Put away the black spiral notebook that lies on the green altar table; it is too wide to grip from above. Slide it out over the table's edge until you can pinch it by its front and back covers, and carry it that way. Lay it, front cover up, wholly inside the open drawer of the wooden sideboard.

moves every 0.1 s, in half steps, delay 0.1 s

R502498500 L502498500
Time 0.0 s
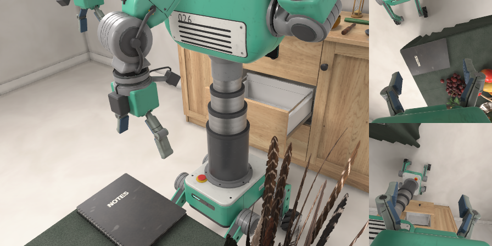C531 R431566484500600500428500569116e408491563 L473592387500600500572500431116e530487423

B501498502
B502493506
R502496502 B505485512
B508477519
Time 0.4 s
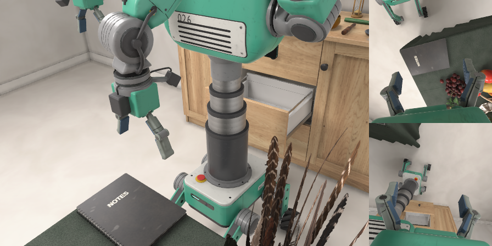C531 R430566483500600500427500568116e405491562 L473593386500600500573500432116e529487425

B510469525
B513463531
B515457537
L499496504 B518451542
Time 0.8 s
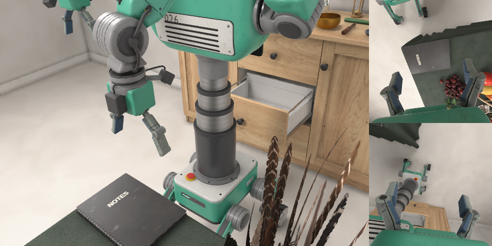C531 R420566482500600500422500563116e392491560 L470592388500600500578500437116e524487430

B520446546
B522441550
B523438554
B525434557
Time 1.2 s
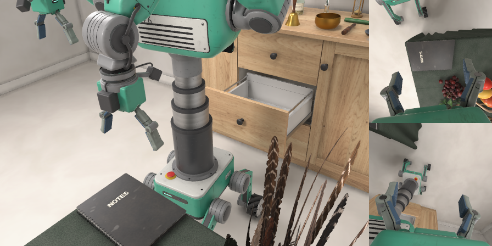C531 R403566477500600500414500551116e366491551 L465592391500600500586500449116e514487439

B526432559
B527430560
B527430560
B527430560
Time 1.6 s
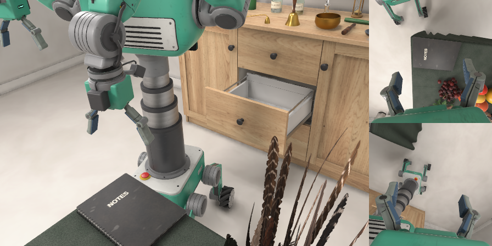C531 R380566466500600500406500534116e327491529 L458592394500600500594500466116e496487450

B526431559
B526432558
B525435556
B523439552
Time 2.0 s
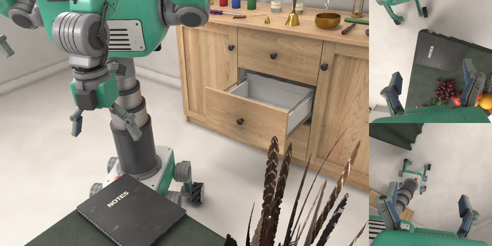C531 R362566453500600500402500518116e300491506 L450592394500600500598500482116e479487457

B521443549
B519448545
B517453540
B515459534
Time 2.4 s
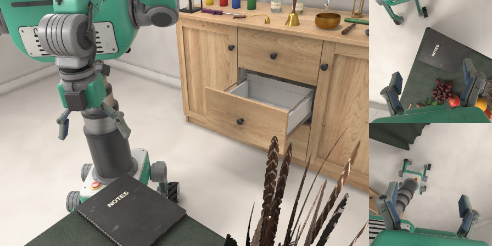C531 R351566442500600500400500506116e285491490 L446592394500600500600500494116e468487460

B512466529
B509473523
B507480517
B504488511
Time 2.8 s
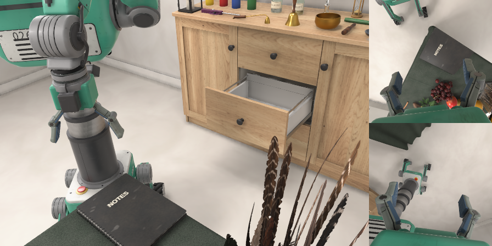C531 R344566434500600500400500498116e274490475 L442592394500600500600500502116e459487461

hold
hold
hold
hold
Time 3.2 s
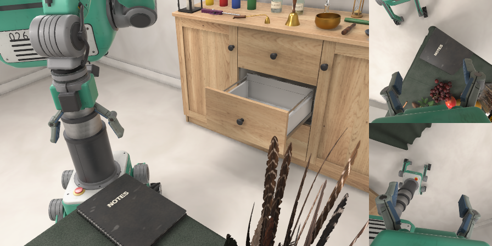C531 R344566433500600500400500497116e272490471 L443592394500600500600500503116e458487461

hold
hold
hold
hold
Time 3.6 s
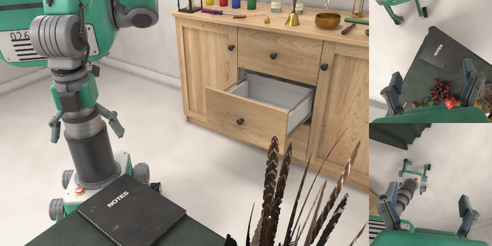C531 R344566433500600500400500497116e271491472 L442592394500600500600500503116e457487461

hold
L502500502500502500460
L509510496500516500460
L516522489500530500460
L519530484500536500500
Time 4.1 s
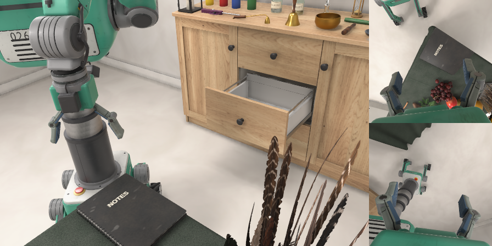C531 R344566433500600500400500497116e271491472 L443593394500600500600500499116e457488460

L519530484500538500464
L520530486498538500500
L520528486498538500500
L518528486500538500500
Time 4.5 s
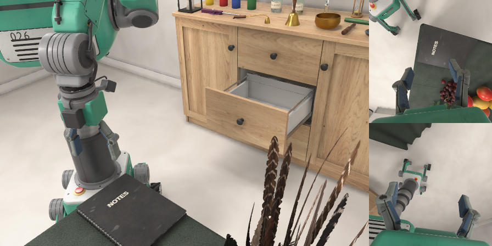C531 R344566433500600500400500497116e271491472 L447600390500600500596500472076e463493455

L518530486500538500500
L519530484500538500500
L519530484498538500500
L520530486498538500500
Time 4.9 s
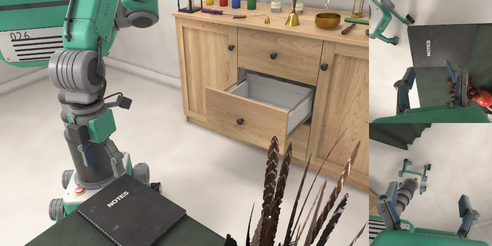C531 R344566433500600500400500497116e271491472 L450607386500600500585500447070e469498450

L518528486500538500500
L517528484500538500500
L517530484500538500500
L518530486500538500500
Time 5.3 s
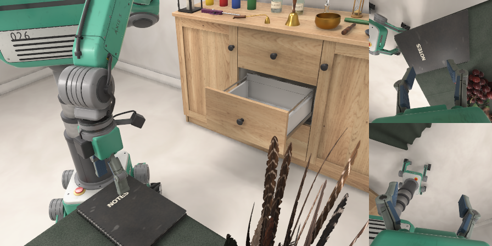C531 R344566433500600500400500497116e271491472 L454614382500600500565500424070e475507445

L518526486498534500500
L513516493498522500500
L506504499
hold
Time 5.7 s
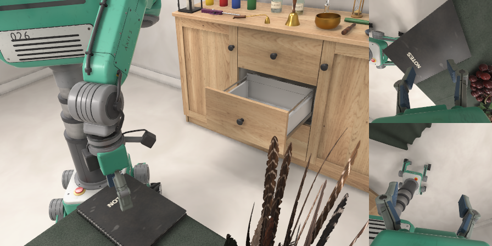C531 R344566433500600500400500497116e271491472 L457619380500600500548500412070e478511443

hold
hold
hold
L501496504
L499494504
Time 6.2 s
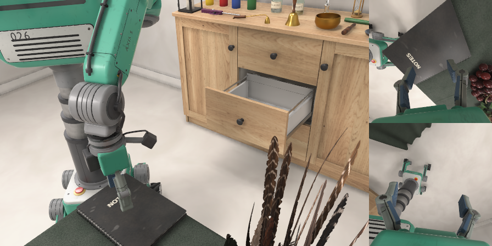C531 R344566433500600500400500497116e271491472 L457619380500600500548500412070e478511443

hold
hold
hold
L500530500
L498558500
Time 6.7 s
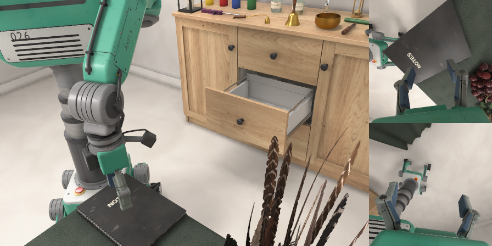C531 R344566433500600500400500497116e271491472 L457619380500600500548500412070e477512442

L498564500
L500542500
L500528502
L501522506
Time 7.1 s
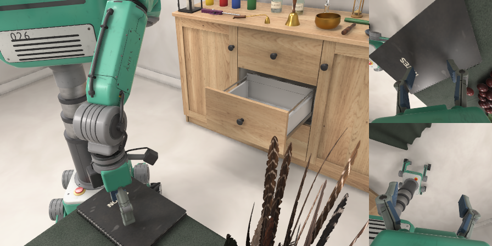C531 R344566433500600500400500497116e271491472 L456631380500600500548500412070e476518438

L509512513
L519510523
L530510537
L536510546
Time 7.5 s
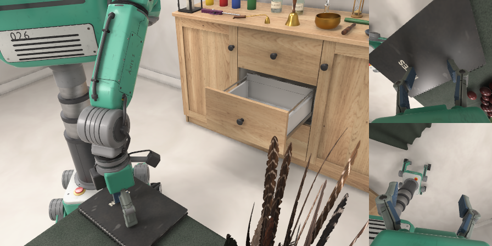C531 R344566433500600500400500497116e271491472 L458632382500600499548499412070e478517440

L543510550
L543510548
L529510533
L516510519
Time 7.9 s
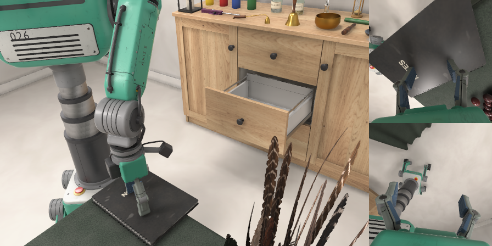C531 R344566433500600500400500497116e271491472 L464632389500600499548499412070e482513442

hold
hold
L511474514488508502504
L519442521474516503500
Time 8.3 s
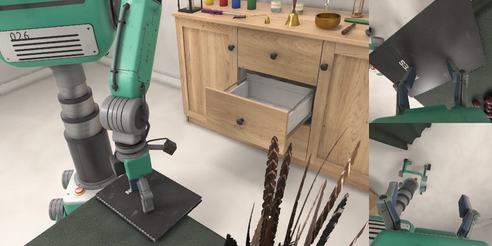C531 R344566433500600500400500497116e271491472 L465632390500600498548499412069e483511444

L520432520464520503500
L519454521466520503500
L519474521466520505500
L521480522466520505500
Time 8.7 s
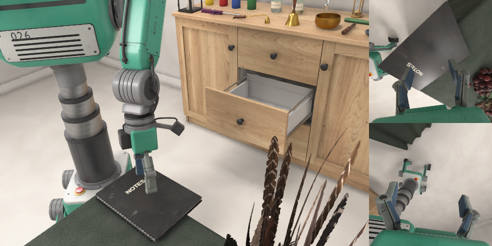C531 R344566433500600500400500497116e271491472 L470621394496597475535478409075e484497454

L522484526464520503500
L522488528464520503500
L522494528466520505500
L524498526466520505500
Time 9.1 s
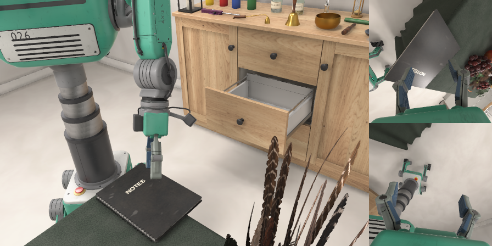C531 R344566433500600500400500497116e271491472 L474619400488587453523456413075e477493457

L524504528464520503500
L524506528464520503500
L524510526464520503500
L524512526464520505500
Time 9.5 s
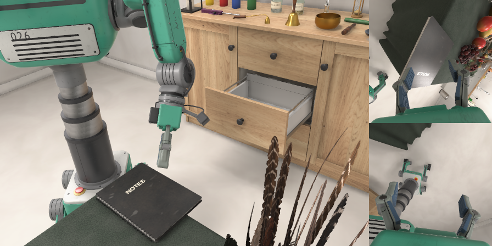C531 R344566433500600500400500497116e271491472 L478620404479575437514439422075e478497453

L522516526464520505500
L521518522464520505500
L516520519464520503500
L516520517464520503500
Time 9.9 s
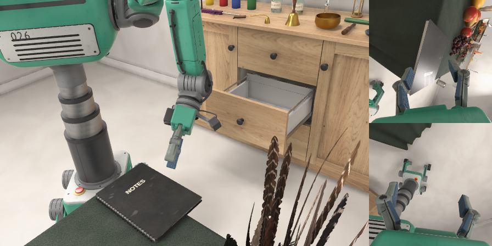C531 R344566433500600500400500497116e271491472 L483623409467557425506422438075e492508449

L511520516464522505500
L509520514464522505500
L506520511464520505500
L502520508464520503500
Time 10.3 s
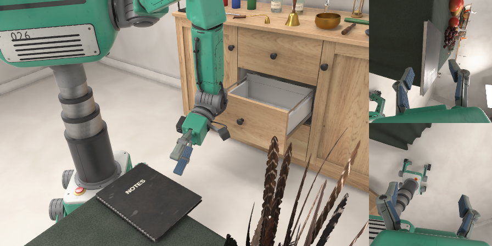C531 R344566433500600500400500497116e271491472 L486629412452533419500407462075e508529446

L498520502464520503500
L493520497464520503500
L488518492464520505500
L483516485466518505500
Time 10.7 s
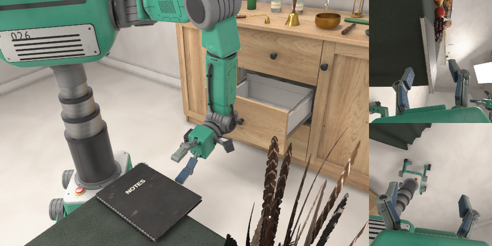C531 R344566433500600500400500497116e271491472 L486633412441513420499401484075e512542446

L469508470480512502500
L459500457
L457494458
L467496466
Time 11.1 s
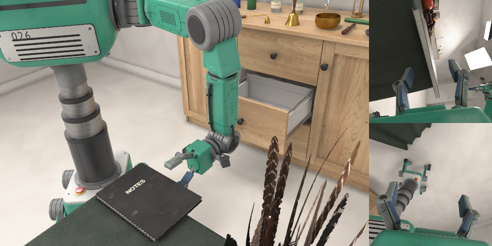C531 R344566433500600500400500497116e271491472 L480636406434500425500400500075e511551443

L482496481
hold
hold
L498496502498500500500
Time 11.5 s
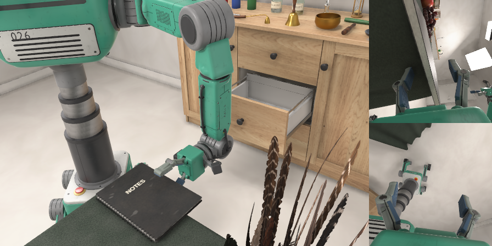C531 R344566433500600500400500497116e271491472 L476636402434500425500400500075e508551442

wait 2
L500498502500500500460
L500498502500500500460
L498498502500500500460
hold
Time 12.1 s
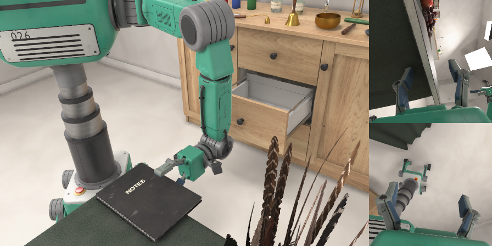C531 R344566433500600500400500497116e271491472 L476636401434499425500400500075e508551442

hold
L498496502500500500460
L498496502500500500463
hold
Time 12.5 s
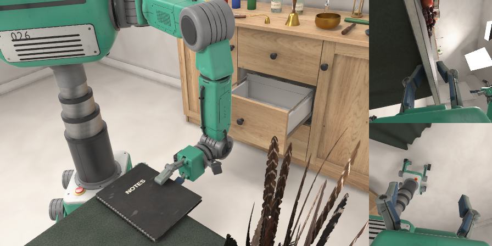C531 R344566433500600500400500497116e271491472 L476636402434499425501400500021e508551442

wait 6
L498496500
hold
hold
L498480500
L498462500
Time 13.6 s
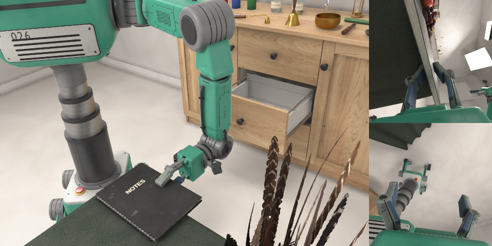C531 R344566433500600500400500497116e271491472 L476636402434500425500400500014e508551442

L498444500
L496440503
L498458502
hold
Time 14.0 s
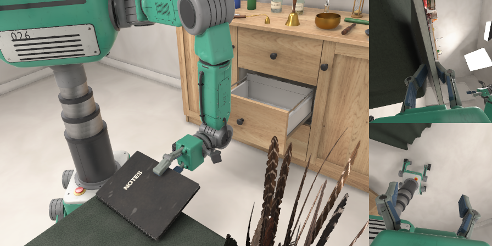C531 R344566433500600500400500497116e271491472 L476626402434500425500400500017e508542443

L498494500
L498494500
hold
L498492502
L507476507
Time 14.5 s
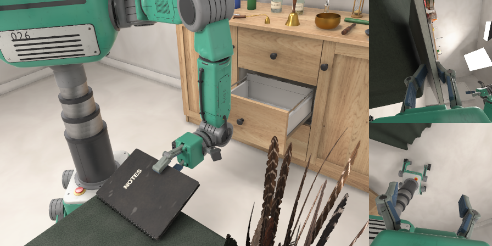C531 R344566433500600500400500497116e271491472 L476625401434500425500400500017e508540443

L518456511500498500500
L545448521504488499500
L572454534510478498500
L588462541516472497500
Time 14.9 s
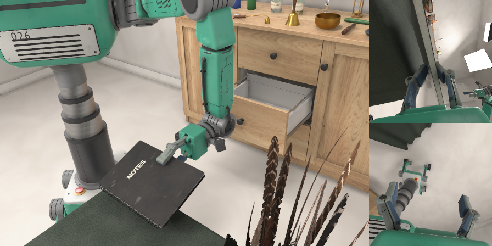C531 R344566433500600500400500497116e271491472 L483618404438503421499400497014e511530448

L590468543518468496500
L588476539518466496500
L583482538516466497500
L581488537516466497500
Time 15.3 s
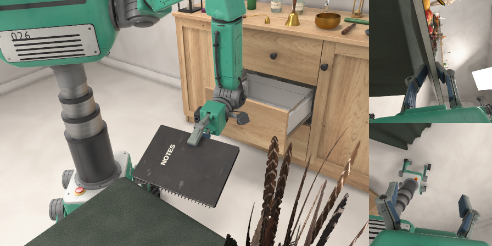C531 R344566433500600500400500497116e271491472 L502613413458516411499401483014e515519456

L579490537518464496500
L579490537520464496500e499464525
L579490537520464496500e497464523
L579490537518466496500
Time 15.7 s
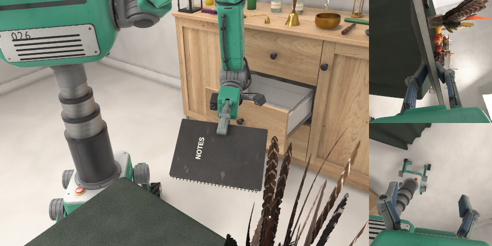C531 R344566433500600500400500497116e271491472 L516612419479528406502404471014e515513460

L579490537518466496500
L579490537519466494500
L579490537519464494500
L579490539517464494500
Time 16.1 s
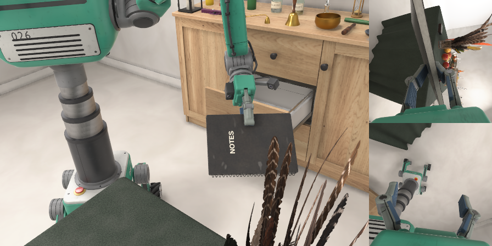C531 R344566433500600500400500497116e271491472 L533611427503541409507409459014e513506463

L577490537517466494500
L550490525512478498500e488488502
L518492509e496494503
L500494502500498498500
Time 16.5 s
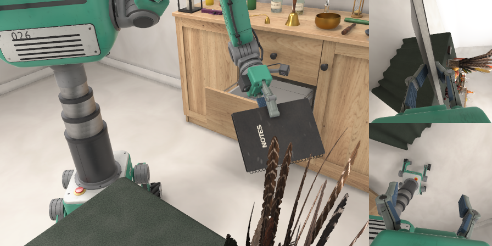C531 R344566433500600500400500497116e271491472 L548610433523552418515414451015e509502464

L498496502
hold
hold
B496502505
